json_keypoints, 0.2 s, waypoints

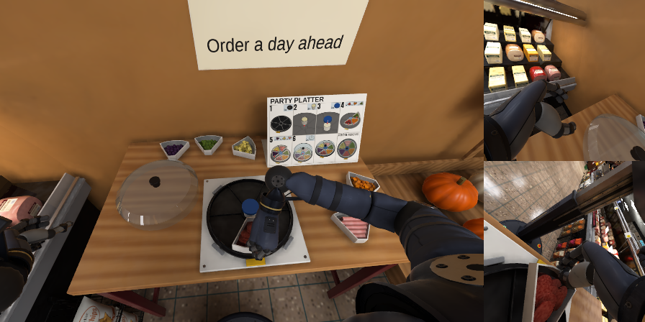R 317 -130 939, 8 33 -94, -96 29 3, 0, tips 13 40 124, 24 51 125, 5 52 124, -10 43 56, -22 42 50. L 498 372 1046, 70 -33 -64, -42 -91 0, 52, tips 15 -13 124, 24 -80 125, 6 -80 125, -10 -40 66, -22 -39 60. Base. Head -17 47. Camera 125 -24 1545, 65 -20 -73, -29 -96 0
{"right": {"points": [307.7, -169.3, 1052.2, 326.4, -132.4, 939.1, 307.3, -126.6, 939.6], "thumb": [13.4, 40.4, 124.0], "index": [24.3, 50.7, 124.6], "middle": [5.4, 51.6, 124.4], "ring": [-10.1, 43.2, 56.0], "little": [-22.1, 41.9, 50.5]}, "left": {"points": [414.3, 411.2, 1123.1, 482.7, 339.4, 1046.5, 513.0, 404.4, 1046.3], "thumb": [15.0, -13.5, 124.5], "index": [23.8, -80.1, 125.4], "middle": [6.4, -80.4, 125.4], "ring": [-9.7, -40.1, 65.7], "little": [-21.7, -38.9, 60.0]}, "base": [0.0, 0.0, 0.000], "head": [-0.299, 0.825]}

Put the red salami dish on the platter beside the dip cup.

{"right": {"points": [319.0, -171.7, 1037.0, 333.9, -133.6, 923.7, 314.8, -127.8, 924.9], "thumb": [15.4, 75.4, 105.0], "index": [19.4, 36.7, 117.6], "middle": [4.9, 36.4, 115.4], "ring": [-10.2, 43.4, 56.0], "little": [-21.7, 41.9, 50.4]}, "left": {"points": [414.7, 411.6, 1122.7, 483.0, 339.6, 1046.2, 513.5, 405.0, 1045.9], "thumb": [15.1, -12.9, 124.4], "index": [23.8, -80.7, 125.4], "middle": [7.0, -80.6, 125.4], "ring": [-9.9, -39.9, 66.3], "little": [-21.6, -38.9, 60.1]}}
